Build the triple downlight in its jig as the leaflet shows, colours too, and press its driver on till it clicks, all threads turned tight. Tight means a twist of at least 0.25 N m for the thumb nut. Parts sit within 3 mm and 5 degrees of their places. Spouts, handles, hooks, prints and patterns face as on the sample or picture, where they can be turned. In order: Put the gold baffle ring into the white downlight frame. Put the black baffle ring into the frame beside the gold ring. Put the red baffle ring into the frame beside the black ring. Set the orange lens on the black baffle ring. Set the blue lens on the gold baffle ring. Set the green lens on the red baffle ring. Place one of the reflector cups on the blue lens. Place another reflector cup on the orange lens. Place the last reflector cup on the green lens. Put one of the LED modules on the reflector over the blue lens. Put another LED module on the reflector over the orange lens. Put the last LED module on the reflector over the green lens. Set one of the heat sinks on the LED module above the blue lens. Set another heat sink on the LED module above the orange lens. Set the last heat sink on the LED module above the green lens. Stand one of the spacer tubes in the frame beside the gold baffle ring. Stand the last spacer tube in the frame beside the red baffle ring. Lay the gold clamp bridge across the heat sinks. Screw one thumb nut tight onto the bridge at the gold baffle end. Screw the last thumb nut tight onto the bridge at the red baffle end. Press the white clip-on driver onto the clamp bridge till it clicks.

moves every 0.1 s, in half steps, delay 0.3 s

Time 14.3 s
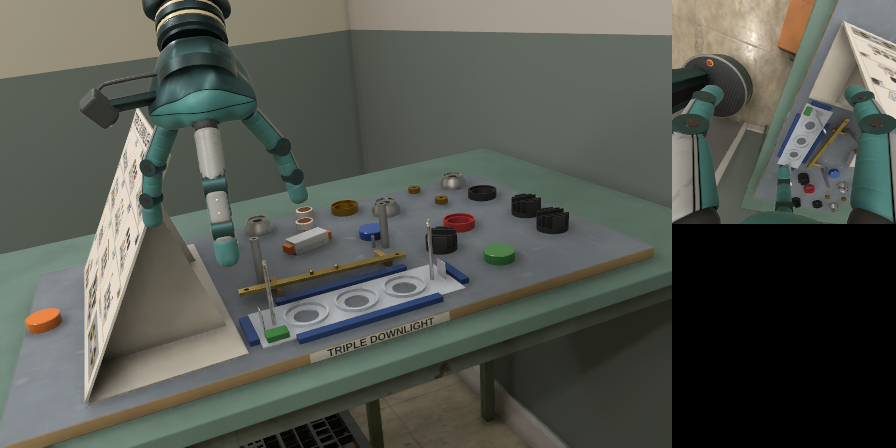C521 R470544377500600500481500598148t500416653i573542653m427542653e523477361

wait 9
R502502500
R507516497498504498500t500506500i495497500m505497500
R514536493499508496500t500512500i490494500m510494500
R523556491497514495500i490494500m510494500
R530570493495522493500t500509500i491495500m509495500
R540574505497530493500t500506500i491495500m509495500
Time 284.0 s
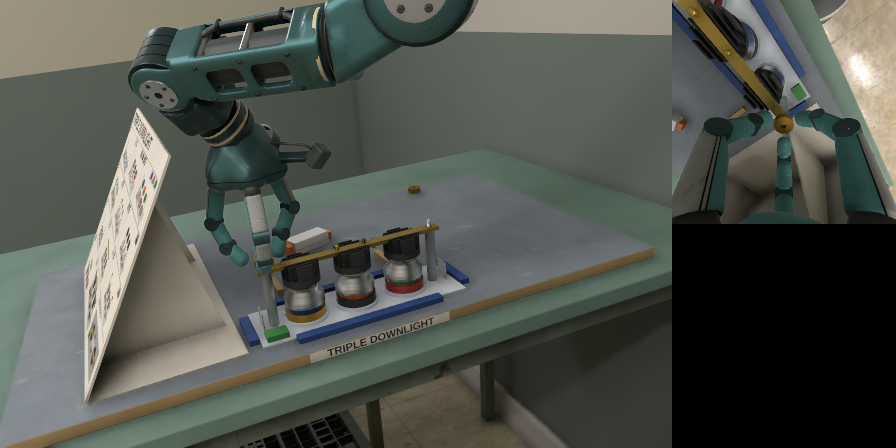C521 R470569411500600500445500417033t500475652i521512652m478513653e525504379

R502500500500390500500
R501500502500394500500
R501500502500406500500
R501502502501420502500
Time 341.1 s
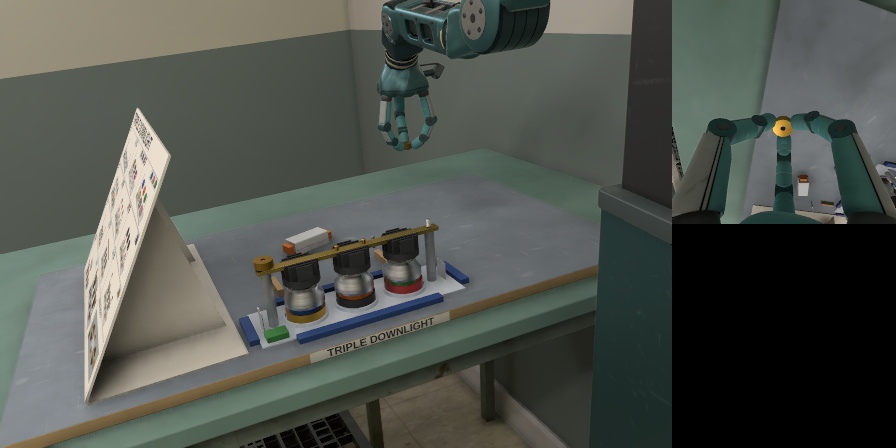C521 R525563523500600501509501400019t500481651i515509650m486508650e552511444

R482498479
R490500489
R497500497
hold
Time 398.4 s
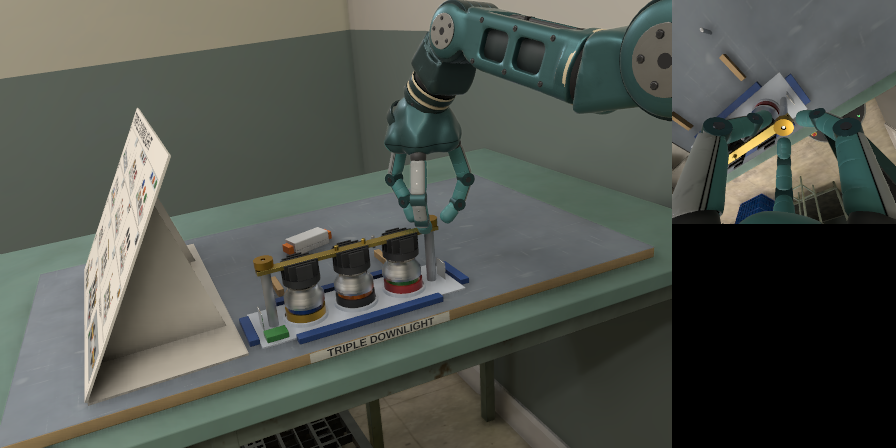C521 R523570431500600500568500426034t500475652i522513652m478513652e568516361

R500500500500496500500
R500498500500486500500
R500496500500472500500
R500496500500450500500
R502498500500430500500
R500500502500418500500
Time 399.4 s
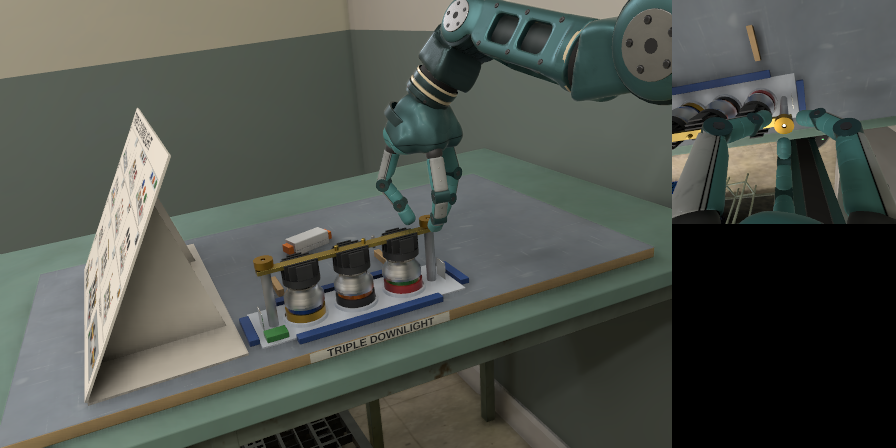C521 R523569431500600500598500481034t500475652i522513652m478513652e568513368

hold
hold
R500500500
hold
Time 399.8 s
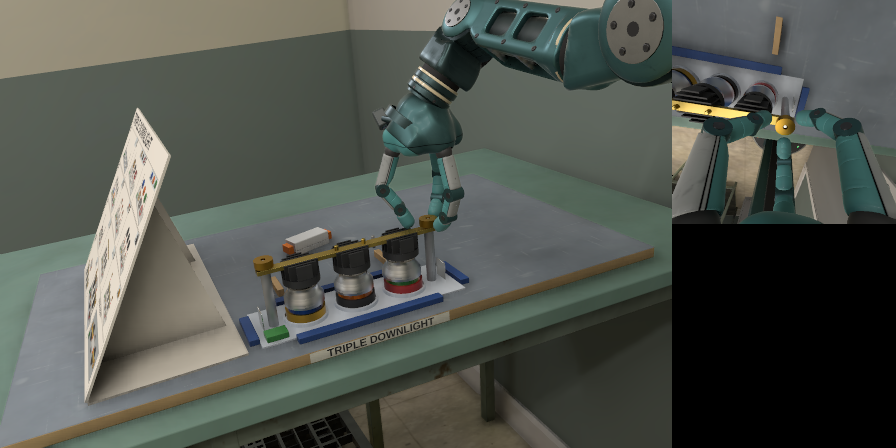C521 R523569431500600500600500503034t500475652i522513652m478513652e567511371

hold
R500502500
hold
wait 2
Rt500505500i495497500m504498500
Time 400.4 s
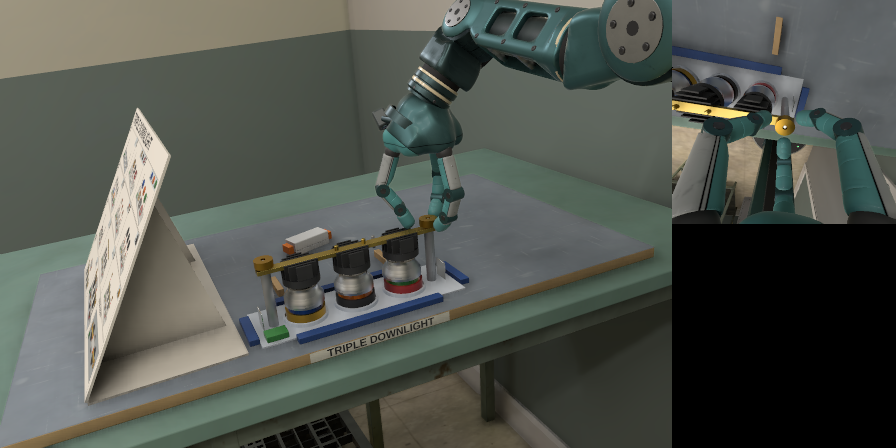C521 R523570431500600500600500502034t500475652i522513652m478513652e567511371

Rt500511500i491495500m509495500
Rt500512500i490494500m510494500
Rt500503499i495497498m504497498
R500500500500502498500t500510493i484491490m514492491
R500502500500506498500t500518488i474485481m523487483
R500500500500510500500t500520488i474485481m524486483
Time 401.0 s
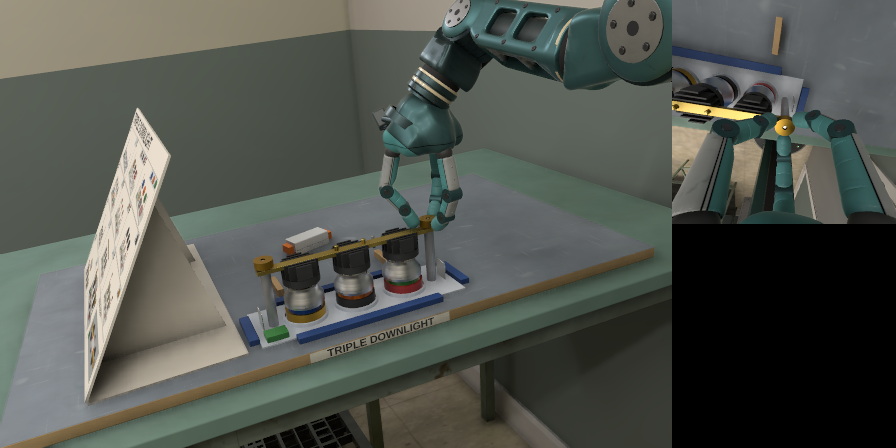C521 R523570431500600500600500502020t500483653i517510654m484509653e567511371

R500498500500514502500t500521488i473484480m525485482
R500498500500522500500t500523486i470482477m528484479
R498498500500530500500t500526484i467481473m531482475
R498498500500538500500t500527483i465480471m533481473
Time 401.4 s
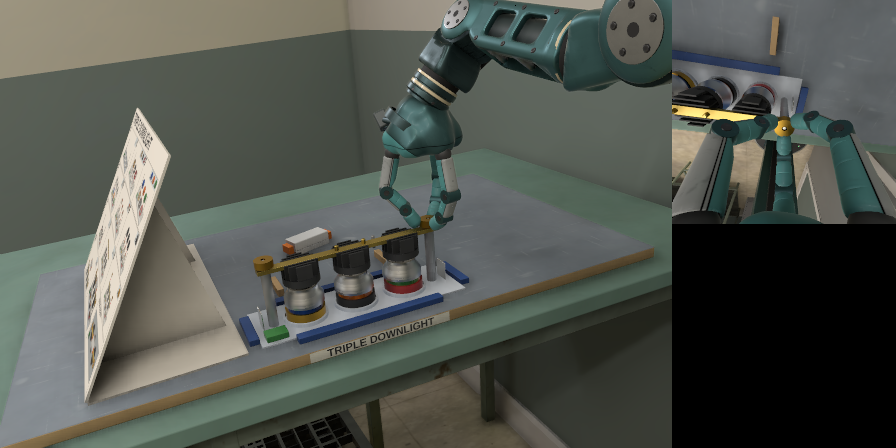C521 R523570431500600500600500497017t500483651i515509651m486508651e568511370

R500496500500544500500
R502496500500548500500i464479470
R502498500500548500500m531482474
R500498500502540500500
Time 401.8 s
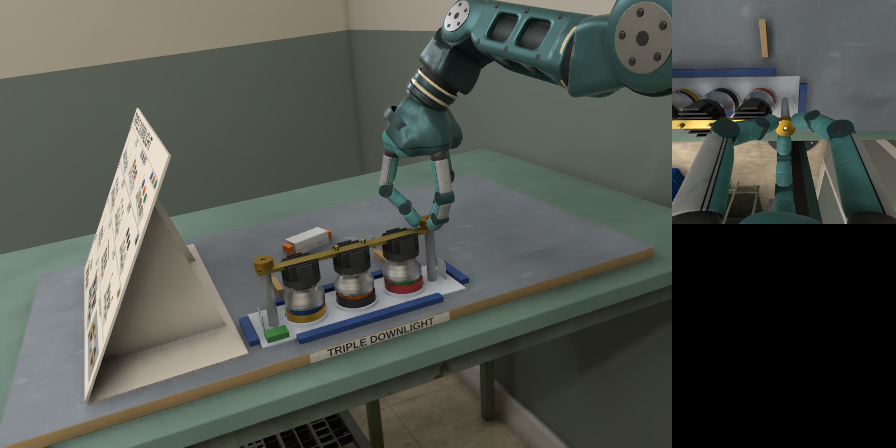C521 R523570431500600500597500475017t500484650i516510652m487508650e568513366

R500498500502528500500
R500498500500516500500
hold
hold
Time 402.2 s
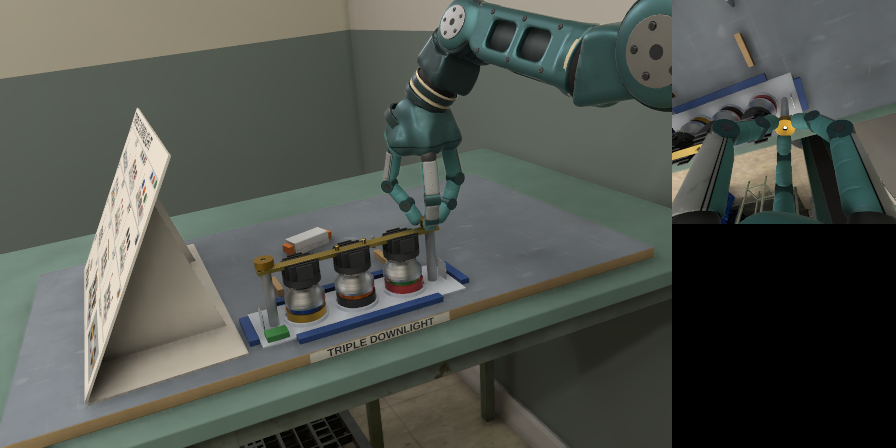C521 R523570431500600500585500448017t500484650i516509651m486508650e568515363

hold
Rt500519489i471483480m526486482
Rt500507497i489493495m510495495
Rt500499500i499500500m500500501
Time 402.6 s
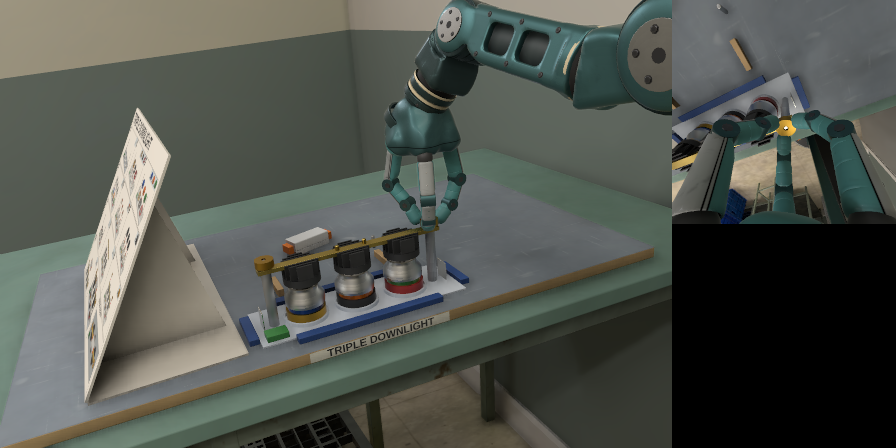C521 R523570431500600500583500445017t500485650i517510652m486508650e568515363

Rt500499500i501500500m499500500
Rt500498499i501501499m499501499
Rt500498499i501501499m499501499
R500500500t500497499i503502499m497502499
hold
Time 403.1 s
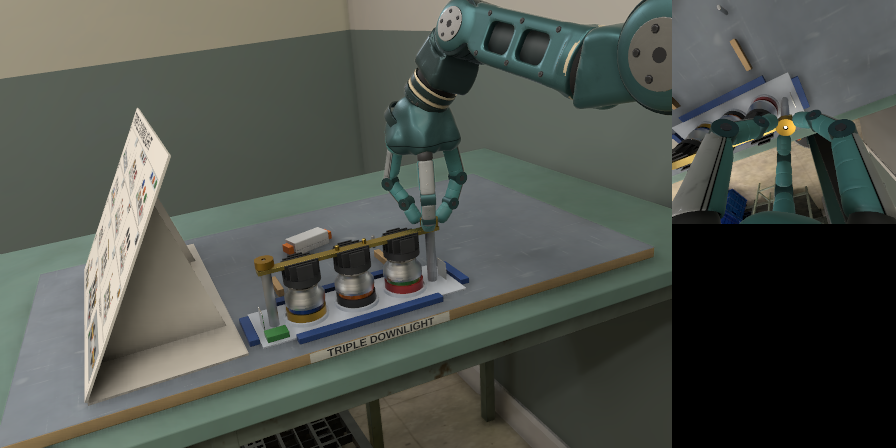C521 R523570431500600500583500444022t500482651i519511652m484509651e568515363

Rt500498500i502501500m498501500
Rt500497501m497501501
Rt500496502i501501501m497502502
hold
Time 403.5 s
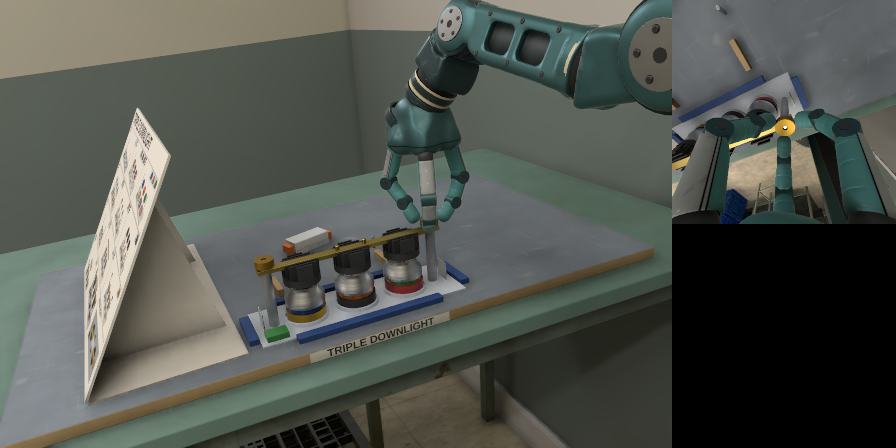C521 R523570431500600500583500444029t500478650i521512652m481511651e568515363

Rt500497502
hold
hold
Rm499501500
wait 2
R500482500t500495500i505503500m495503500
R496466499t500489500i510506500m491505500
R473462491500498500500t500484500i514508500m486508500
R447470483500496500500
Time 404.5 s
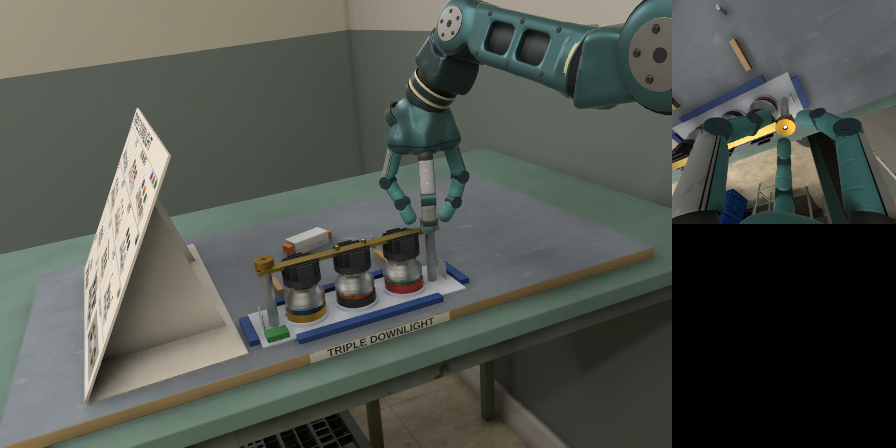C521 R523569431500600500583500444036t500474653i523513652m477513652e568515363

R435480480500494500500i507504500
R437492480
R452498486500498500500
R467500490500498500500
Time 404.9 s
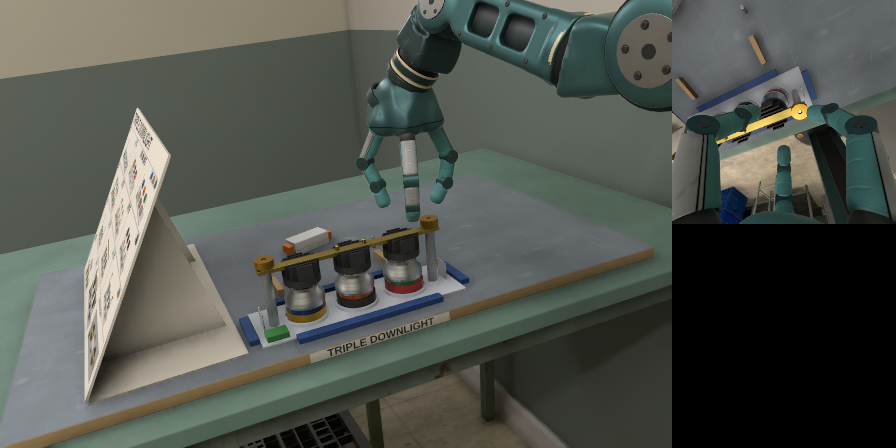C521 R514562428500600500584500446066t500458653i536521653m464521652e564514363

R485500494
hold
hold
hold
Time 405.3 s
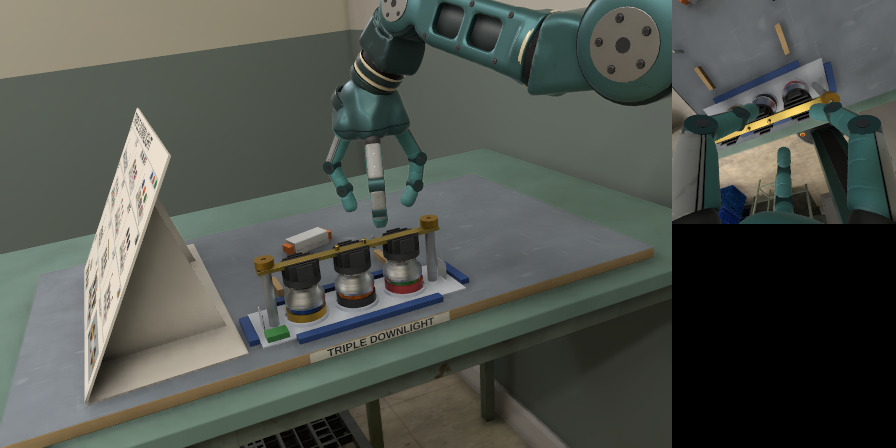C521 R507562426500600500585500447068t500458653i537521652m463521652e560512364

B503500500
B513500500
B528500500
B543500500
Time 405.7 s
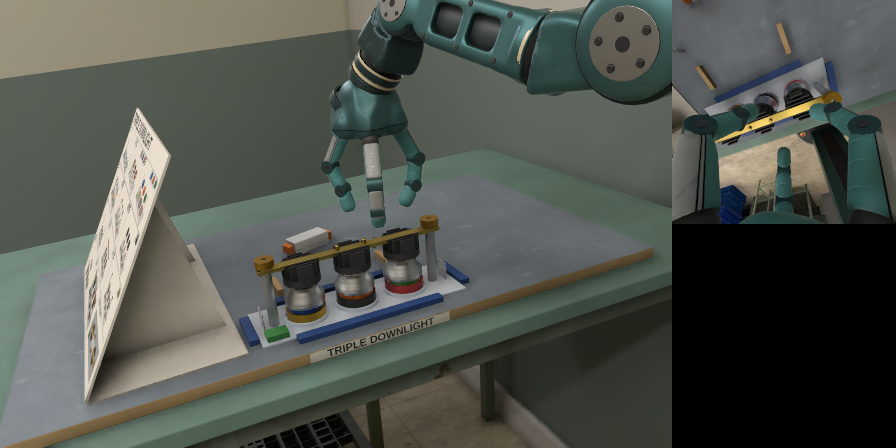C521 R507562426500600500585500447068t500458653i537521652m463521652e560512364

B553500500
B560500500
B562500500
B560500500
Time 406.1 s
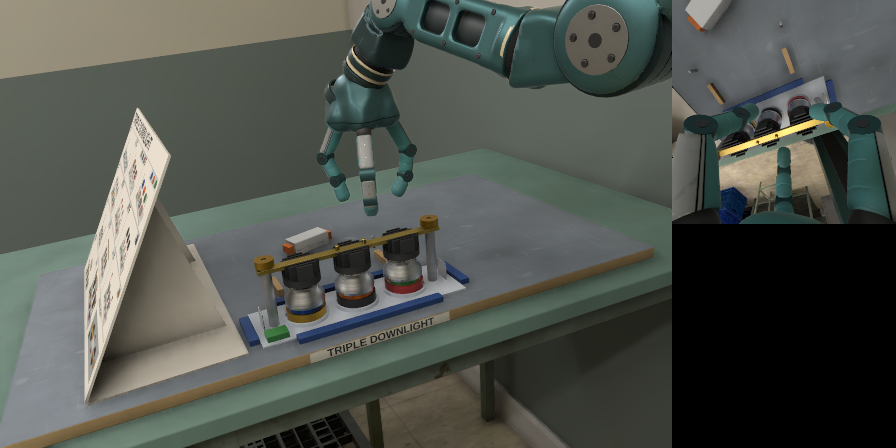C521 R504561441500600500585500447068t500458653i537521652m463521652e557512379

B554500500
B544500500
B532500500
B517500500
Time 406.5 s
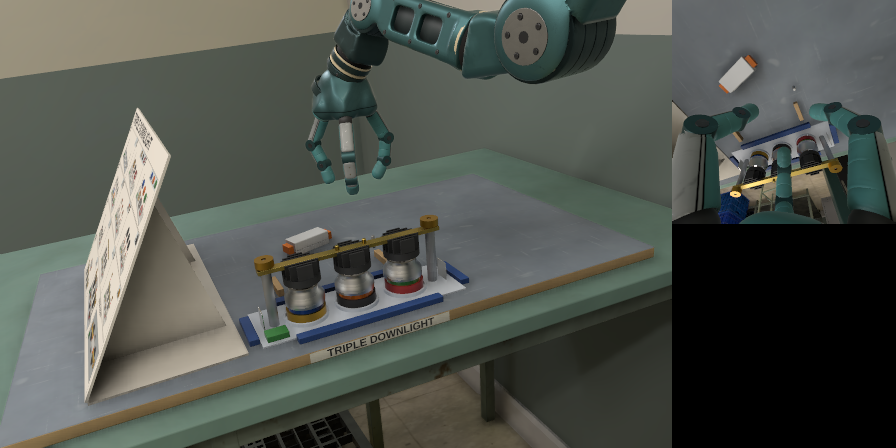C521 R499562467500600500585500447068t500458653i537521652m463521652e552512404

hold
hold
hold
hold
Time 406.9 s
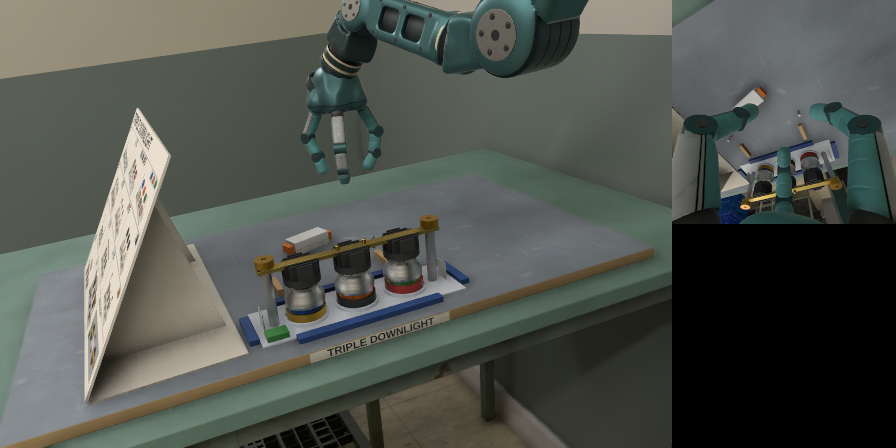C521 R497563476500600499585499447068t500458653i537521652m463521652e550512413

hold
hold
R500502502505492497500
R498502500510486494500
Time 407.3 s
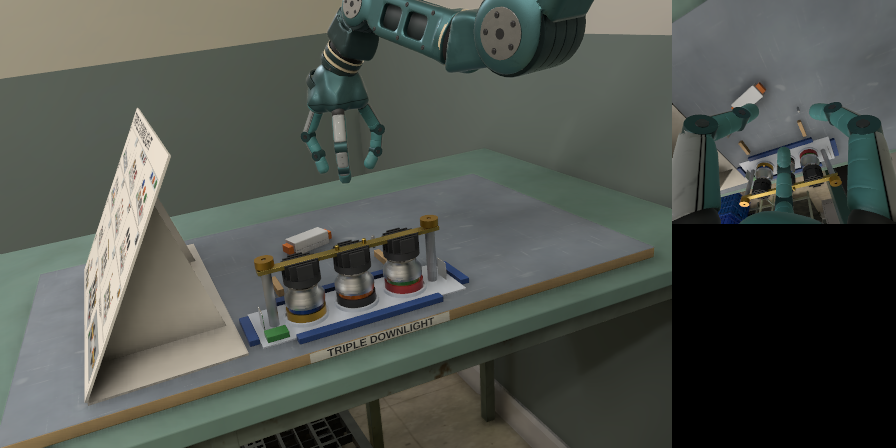C521 R497562474500600500585500447068t500458653i537521652m463521652e550512412

R498502500515478491500
R495504503517472490500
R494508507522464487500
R494510509527458484500
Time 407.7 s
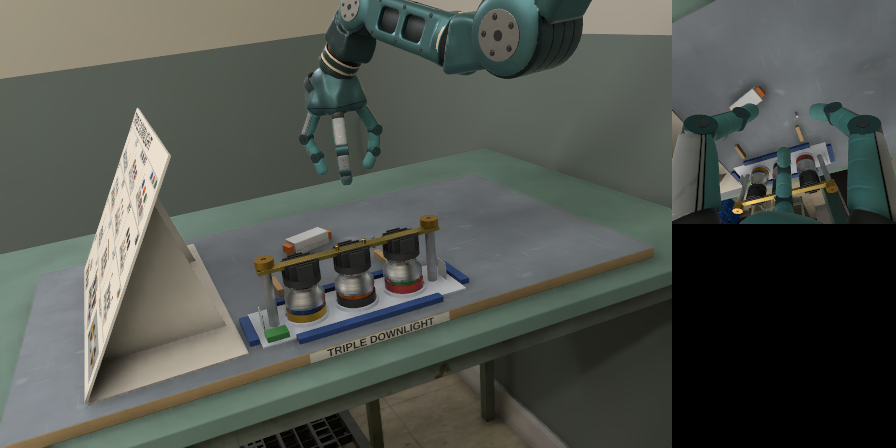C521 R497562475504600506589499455068t500458653i537521652m463521652e550513412

R492510508531452481500
R490508508536446480500
R489508510538442478500
R489508510537442476500
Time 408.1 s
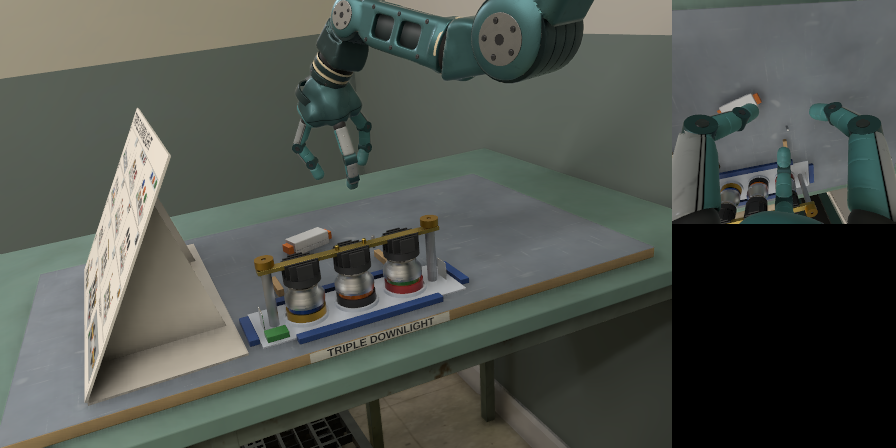C521 R496564477510596527598494483068t500458653i537521652m463521652e549514408

R487508509537442474500
R487508509537442474500
R487508509537442474500
R487504509537442474500
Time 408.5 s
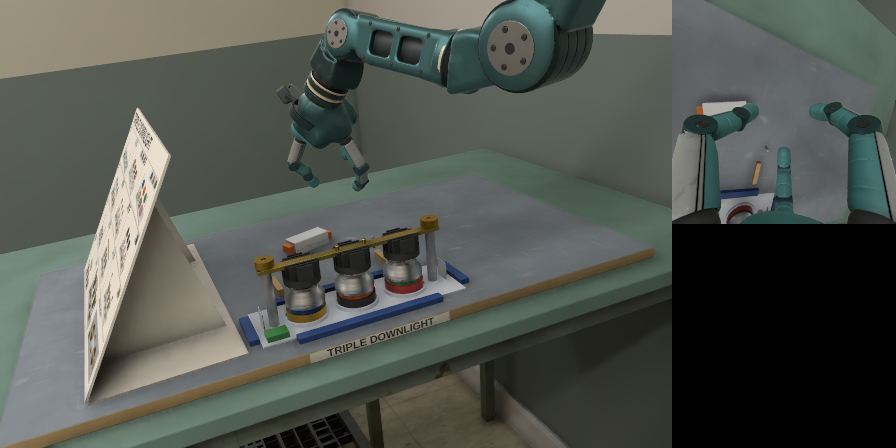C521 R493565480508583555595477520068t500458653i537521652m463521652e550516404

R488506505538442472500
R486504505536442472500
R486504505536444472500
R486504505536444472500
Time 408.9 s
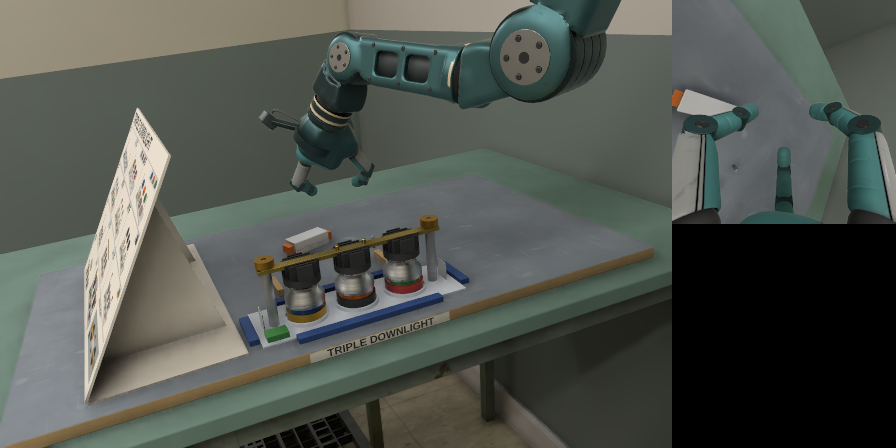C521 R490566482495564576573451547068t500458653i537521652m463521652e553518400

R487504501536444472500
R485502501536442470500
R485502501534442469500
R486502499534444469500
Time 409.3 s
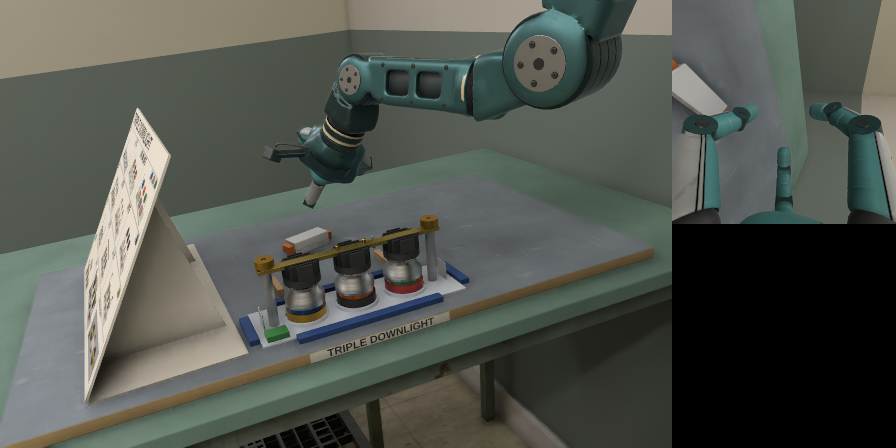C521 R487567483473547584539426554068t500458653i537521652m463521652e555519398

R486502499534444469500
R486502497535444467500
R486504497535444467500
R487506493535444467500
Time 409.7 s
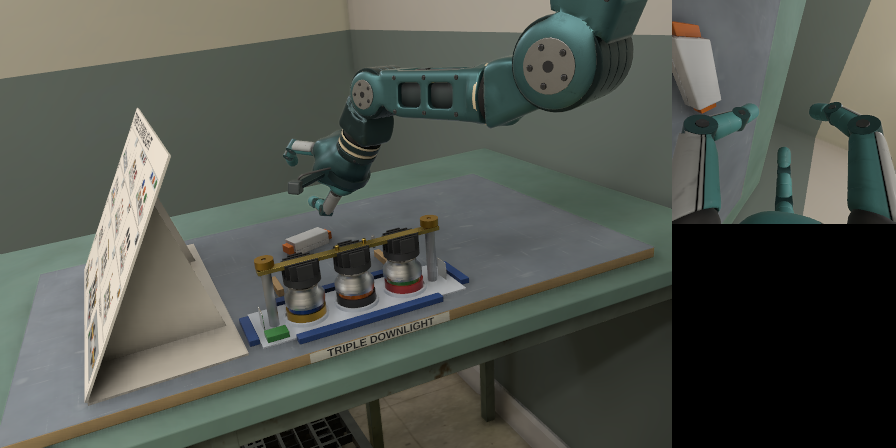C521 R483567483448535578501409541068t500458653i537521652m463521652e557520397

R487506493533444467500
R489506493533444467500
R489506493531444466500
R491506494531444464500
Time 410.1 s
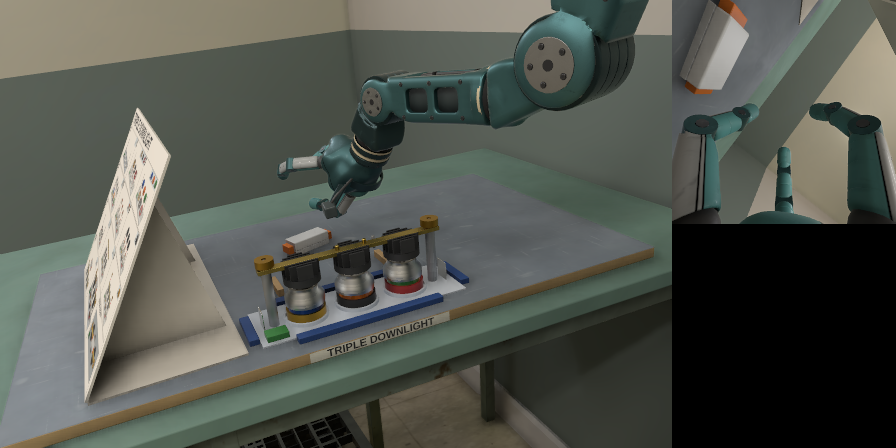C521 R480568481427532561467406511068t500458653i537521652m463521652e558519399

R491508494531442464500
R492508492531442464500
R491506494531444464500
R494506492531444464500
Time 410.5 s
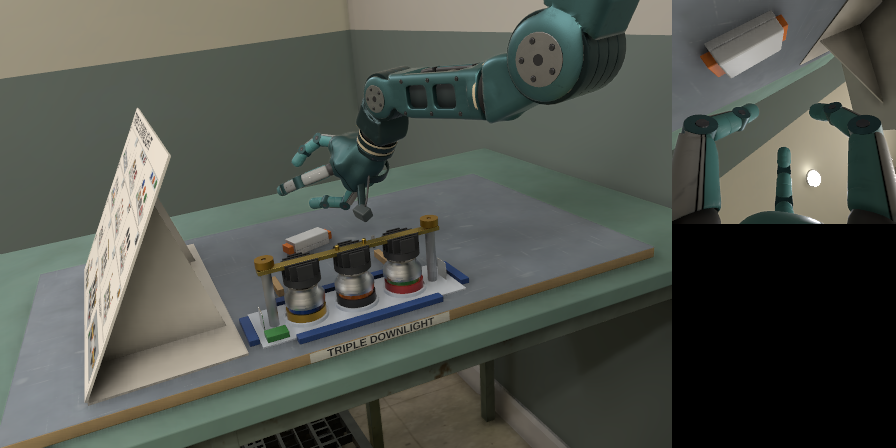C521 R477570479416541536448419473068t500458653i537521652m463521652e556518402

R495506495529444466500
R497508495529444464500
R497506495529442464500
R496506493527442463500
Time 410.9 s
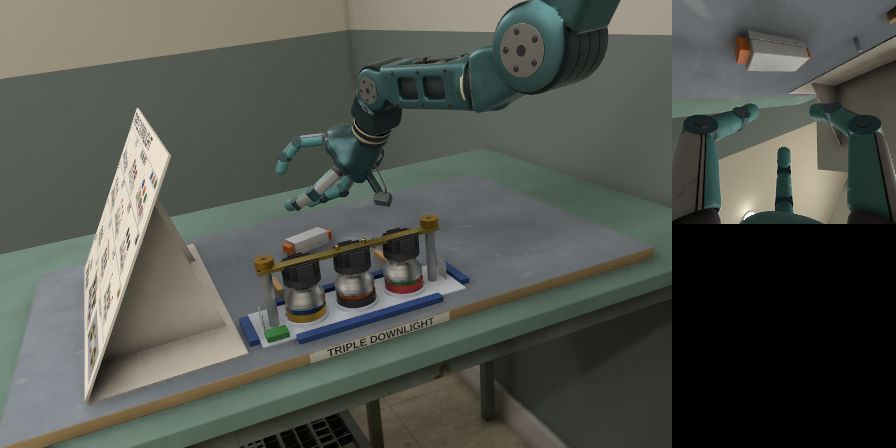C521 R476571477419557513450442436068t500458653i537521652m463521652e553516407

R498506493527442463500
R499506494527442463500
R499506494527442465500
R499506494527442465500
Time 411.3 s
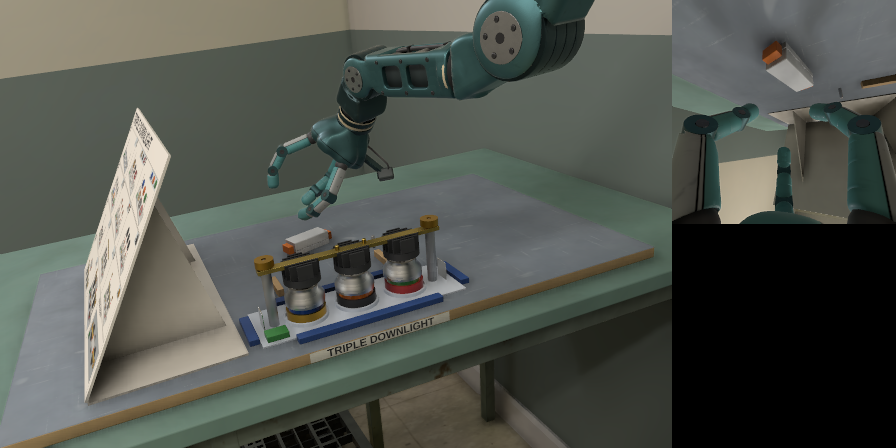C521 R476573476435576495471469409068t500458653i537521652m463521652e549512411

R499506494525442463500
R501506494525442463500
R501508494525442465500
R504508493523442464500
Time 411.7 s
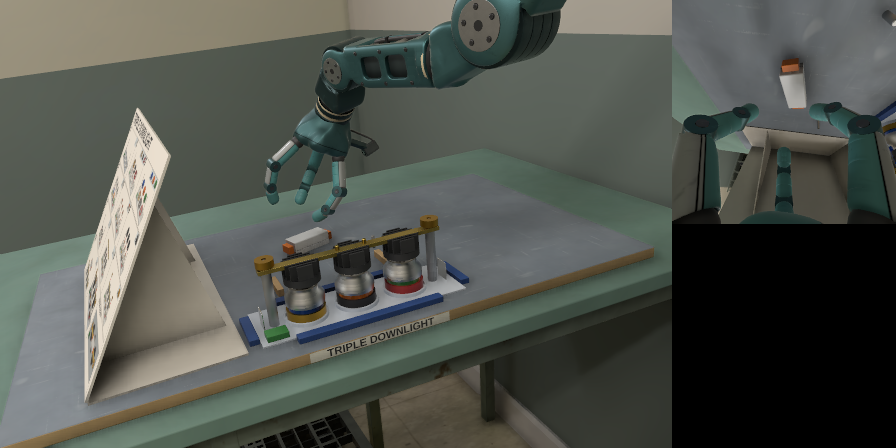C521 R476575474460591489507491401068t500458653i537521652m463521652e543509414

R504508493520450468500
R503506495517458473500
R503506497511470480500
R500504498507478487500
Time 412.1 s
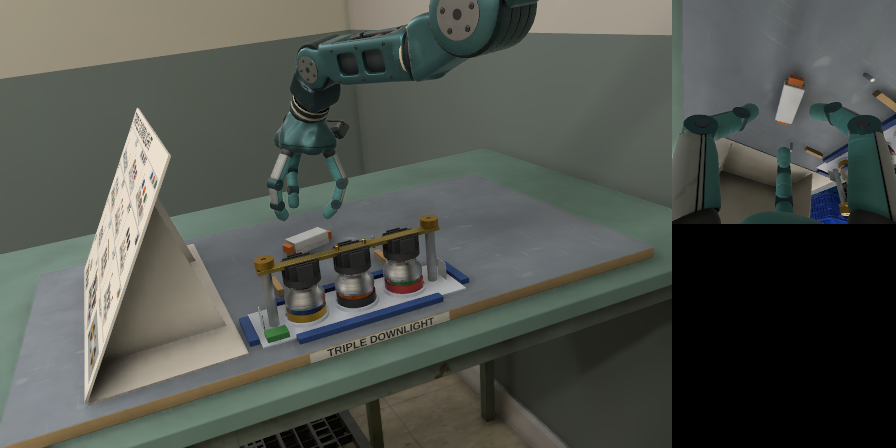C521 R478577473488599494545500411068t500458653i537521652m463521652e538506415

R500502498504488493500
R500500498501494496500
hold
R500500500
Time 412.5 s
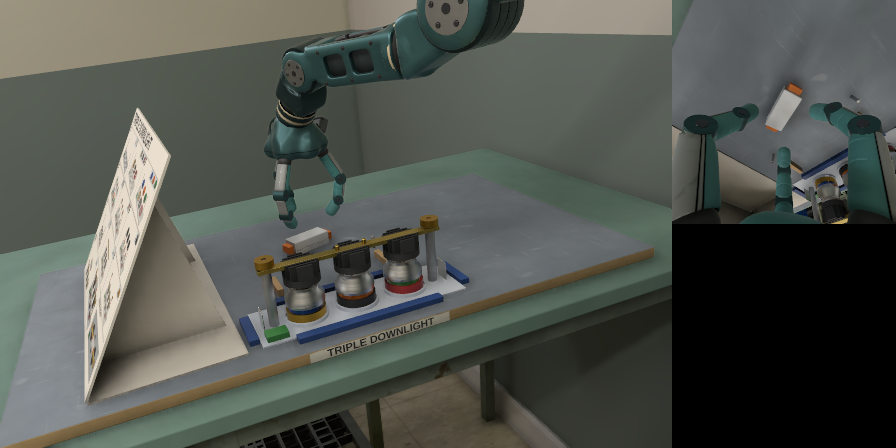C521 R478578473500600500560500420068t500458653i537521652m463521652e536505415

hold
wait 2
R503518497501500502500t500505500i496498500m504498500
R503538495t500510498i489494498m511494498
R503548495t500502500i498499500m502499500
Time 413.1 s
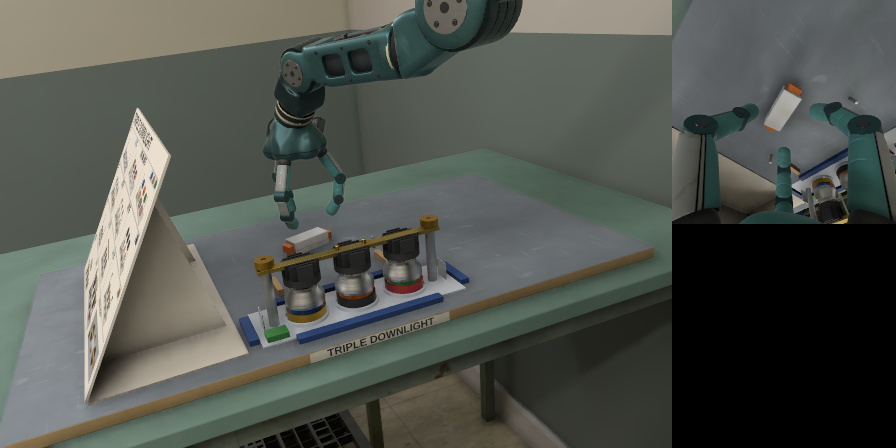C521 R478578472501600500560499420068t500458653i537521652m463521652e536504415

R498542500t500505499i494497499m506497499
R500534498t500498501i502501501m498501501
R500520500
hold
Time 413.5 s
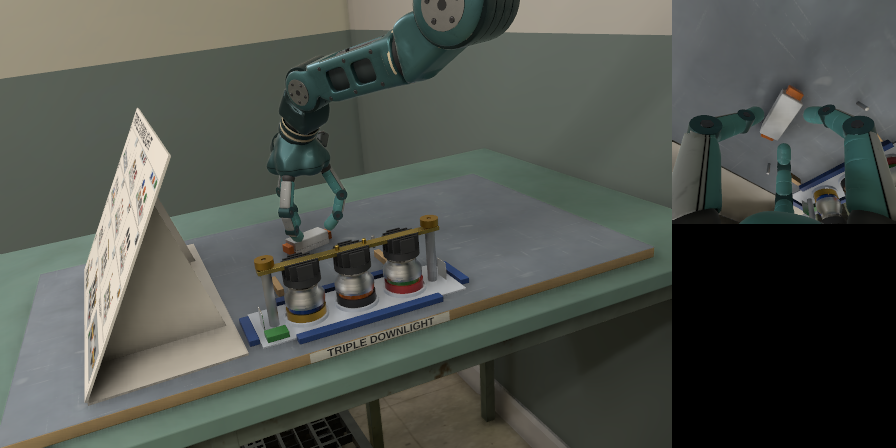C521 R479586472500600500561500420056t500463652i531518652m469518652e534502416

hold
hold
Rt500517500i493496500m507496500
hold
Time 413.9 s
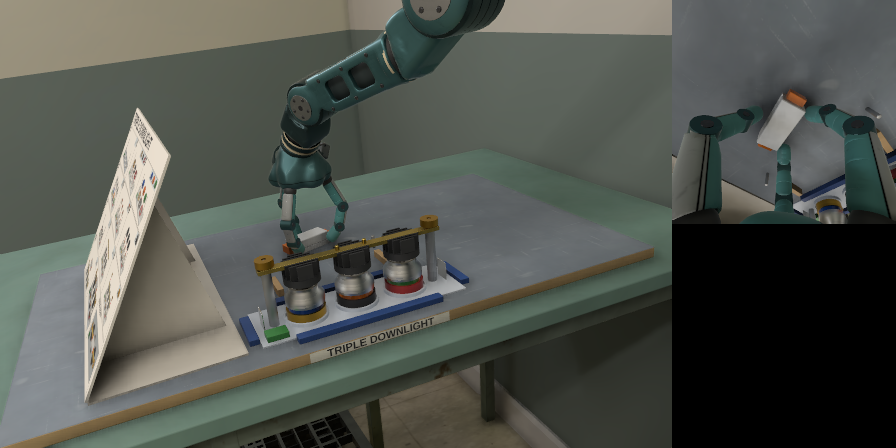C521 R479589472500600500561500420057t500463653i532518653m468518652e533501418

R500502500
Rt500511499i496497500m504497500
Rt500516496i493496499m507496499
Rt500521493i490494497m510494498
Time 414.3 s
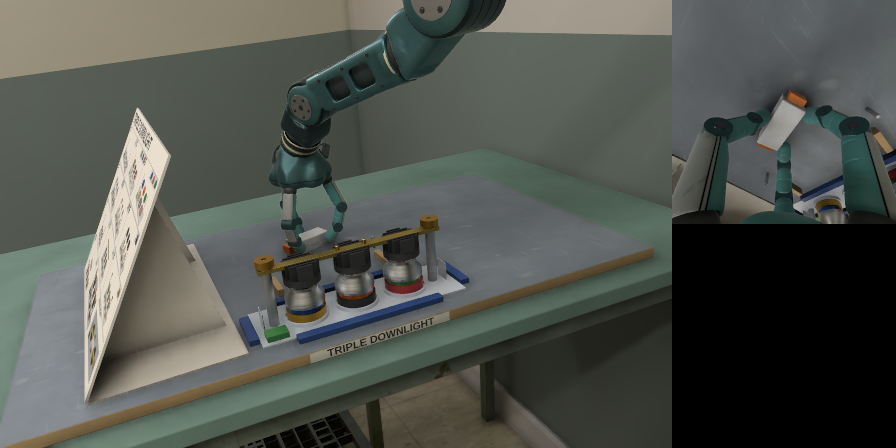C521 R479589472499600500561501420044t500474654i528516653m472516653e533501418

Rt500525490i488493496m512493497
Rt500528486i485492494m515492495
Rt500531483i483490493m517490493
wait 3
R502500499t500508497i496498499m504498499
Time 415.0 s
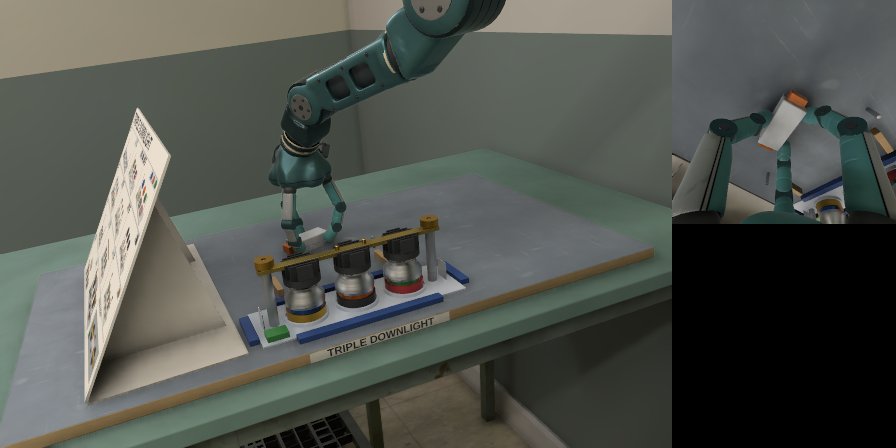C521 R479589472499600500561501420042t500476654i528516653m472516653e533501418

R502496499t500511495i494496498m506497498
R500480498t500516492i492495497m508496496
R500462498500502500500t500521489i490494496m510494495
R502442490500504500500t500525487i488493495m512493494
R507430479500508500500t500529485i486492494m514492494
R514424458500512500500
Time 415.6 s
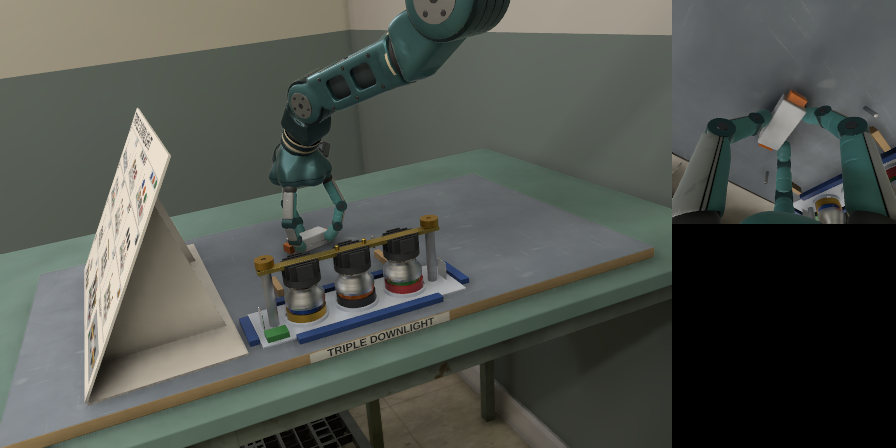C521 R479586472499600500560501420043t500475654i528516653m472516653e535504415

R524426436500514500500
R530440419498514500500t500508499i496498500m504498501
R533454407499514498500t500513498i494497500m506497501
R534470401499514498500t500517496i492496499m508495501
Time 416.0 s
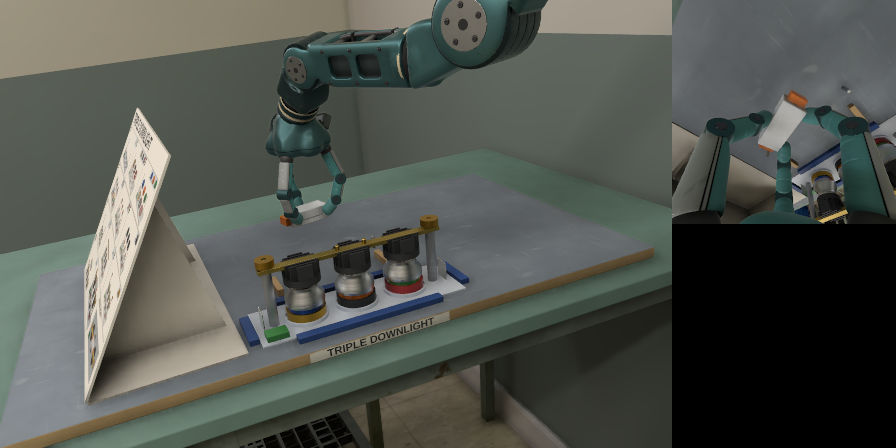C521 R481572465499600501555501416042t500476653i527516653m473516652e542512405

R535480399500512500500t500523493i490494498m510494499
R535488397500512500500t500527489i488493496m513493497
R537494400499514498500t500530484i486492494m514492494
R532498411499512498500
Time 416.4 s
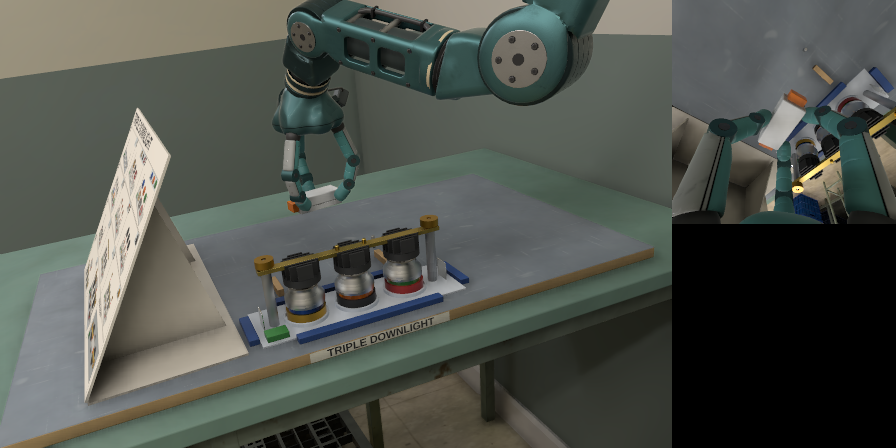C521 R488563446499600501546501411043t500475655i528516654m472516655e552519393

R526502428498510500500
R517504448498508500500t500508495i496498498m504498496
R511504464t500512492i495497497
R507504481t500516490i493496497m504498496
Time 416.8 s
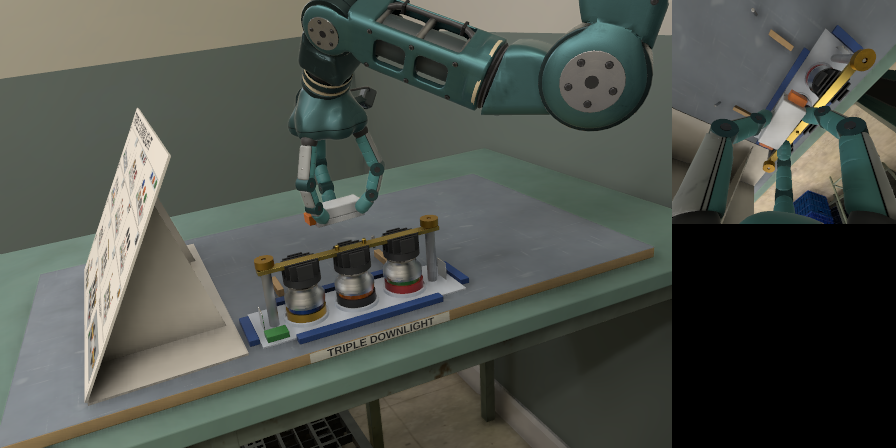C521 R495561427499600501539501408042t500476655i527516653m473516654e561523383

R504504491t500521488i491495496m507496496
Rt500525487i489494496m509495496
R500502500500502500500t500527488i487492496m512493497
hold
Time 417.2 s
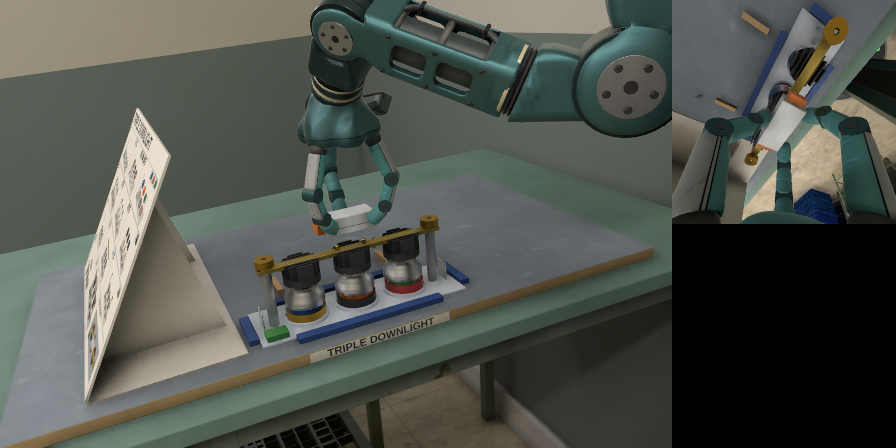C521 R498562420500600500536500407043t500475652i528516652m472516652e564523382

R498500500
hold
hold
hold
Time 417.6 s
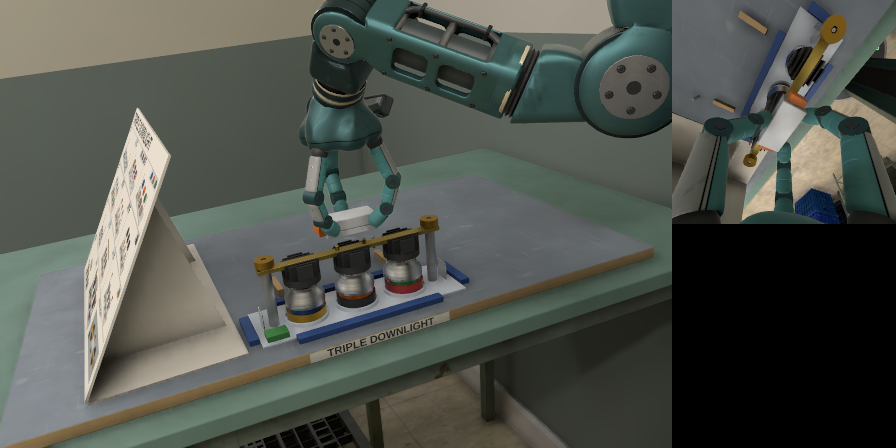C521 R498563420500600500535500406042t500476653i527516653m472516652e564523382

R501506502498500500500
R501514502
R500516502498500500500
R500516502
R500514500
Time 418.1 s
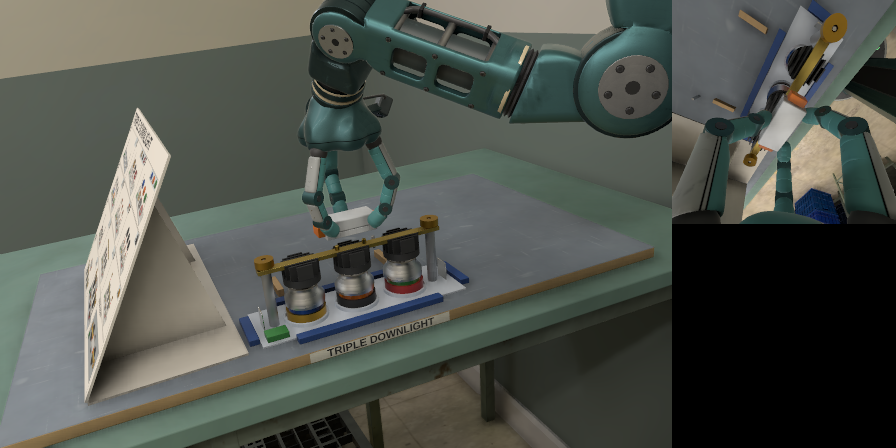C521 R498564420500600500535500406042t500476653i527516653m472516652e564523382

R500514500
R500510500
R500510500
R500508500
